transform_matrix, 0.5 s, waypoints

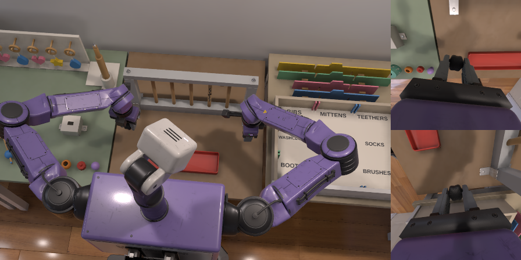R 451 -248 151, 0 0 -100, 100 7 0, 32. L 443 190 156, -1 0 -100, -18 -98 0, 32. Base. Camera -187 -130 1648, 39 4 -92, 10 -99 -1
right matrix: -0.065 0.998 -0.004 0.451 0.998 0.065 -0.004 -0.248 -0.004 -0.005 -1.000 0.151; gripper: 0.032
left matrix: 0.983 -0.185 -0.011 0.443 -0.185 -0.983 0.003 0.190 -0.011 -0.001 -1.000 0.156; gripper: 0.032
base: 0.000 0.000 0.000

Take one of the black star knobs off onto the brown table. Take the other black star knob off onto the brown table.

right matrix: 0.227 0.974 -0.004 0.465 0.974 -0.227 0.001 -0.248 0.000 -0.004 -1.000 0.032; gripper: 0.020
left matrix: 0.465 -0.885 0.001 0.457 -0.885 -0.465 -0.001 0.191 0.001 -0.001 -1.000 0.033; gripper: 0.020
